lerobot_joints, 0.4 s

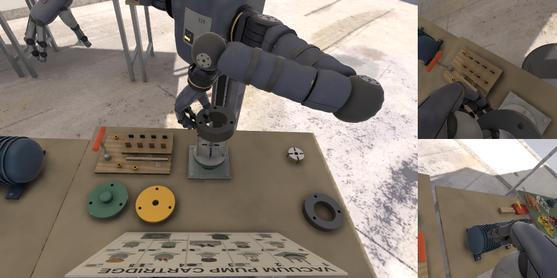R joints 105 33 -75 111 -106 98 -106, 511 -84 1177, 0 0 -100, 100 0 0, 96, tips 15 -12 123, 21 106 124, 4 106 125, -13 107 122, -28 104 102. L joints 98 72 -85 135 104 -84 -1, 327 242 1040, -21 35 -91, -36 84 40, 20, tips 17 -33 124, 22 -69 126, 3 -68 126, -13 -59 120, -28 -62 109. Torso joints 698. Base. Camera 670 565 1490, -51 -43 -75, -70 72 6
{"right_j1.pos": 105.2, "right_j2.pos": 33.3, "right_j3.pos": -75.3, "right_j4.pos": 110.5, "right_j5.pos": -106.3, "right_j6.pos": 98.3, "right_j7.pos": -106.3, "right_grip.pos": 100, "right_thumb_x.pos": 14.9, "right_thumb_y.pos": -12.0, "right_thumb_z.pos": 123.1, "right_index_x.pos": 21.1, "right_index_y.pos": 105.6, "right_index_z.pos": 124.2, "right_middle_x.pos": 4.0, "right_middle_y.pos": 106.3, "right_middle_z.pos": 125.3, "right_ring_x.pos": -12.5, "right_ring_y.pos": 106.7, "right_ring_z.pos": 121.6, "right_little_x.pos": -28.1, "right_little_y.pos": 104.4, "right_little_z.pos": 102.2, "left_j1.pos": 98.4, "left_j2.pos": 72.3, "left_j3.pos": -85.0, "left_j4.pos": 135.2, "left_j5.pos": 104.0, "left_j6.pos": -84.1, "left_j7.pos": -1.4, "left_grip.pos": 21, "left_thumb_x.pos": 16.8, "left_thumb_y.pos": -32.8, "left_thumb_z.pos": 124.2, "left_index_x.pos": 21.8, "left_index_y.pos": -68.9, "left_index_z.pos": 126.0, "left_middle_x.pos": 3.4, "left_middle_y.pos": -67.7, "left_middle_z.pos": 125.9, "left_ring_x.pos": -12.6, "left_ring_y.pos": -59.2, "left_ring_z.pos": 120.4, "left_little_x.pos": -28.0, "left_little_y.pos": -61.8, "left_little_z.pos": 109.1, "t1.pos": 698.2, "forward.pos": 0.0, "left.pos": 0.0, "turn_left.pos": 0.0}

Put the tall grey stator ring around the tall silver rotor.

{"right_j1.pos": 105.1, "right_j2.pos": 33.5, "right_j3.pos": -75.2, "right_j4.pos": 110.9, "right_j5.pos": -106.3, "right_j6.pos": 98.3, "right_j7.pos": -106.2, "right_grip.pos": 100, "right_thumb_x.pos": 14.9, "right_thumb_y.pos": -12.0, "right_thumb_z.pos": 123.1, "right_index_x.pos": 21.1, "right_index_y.pos": 105.6, "right_index_z.pos": 124.3, "right_middle_x.pos": 3.9, "right_middle_y.pos": 106.3, "right_middle_z.pos": 125.3, "right_ring_x.pos": -12.6, "right_ring_y.pos": 106.7, "right_ring_z.pos": 121.6, "right_little_x.pos": -28.2, "right_little_y.pos": 104.3, "right_little_z.pos": 102.2, "left_j1.pos": 98.3, "left_j2.pos": 69.7, "left_j3.pos": -85.1, "left_j4.pos": 135.1, "left_j5.pos": 103.9, "left_j6.pos": -84.7, "left_j7.pos": 0.6, "left_grip.pos": 6, "left_thumb_x.pos": 20.1, "left_thumb_y.pos": -70.6, "left_thumb_z.pos": 104.2, "left_index_x.pos": 20.2, "left_index_y.pos": -42.5, "left_index_z.pos": 116.5, "left_middle_x.pos": 4.2, "left_middle_y.pos": -54.4, "left_middle_z.pos": 121.3, "left_ring_x.pos": -12.2, "left_ring_y.pos": -56.9, "left_ring_z.pos": 119.6, "left_little_x.pos": -28.0, "left_little_y.pos": -61.7, "left_little_z.pos": 109.1, "t1.pos": 698.8, "forward.pos": 0.0, "left.pos": 0.0, "turn_left.pos": 0.0}
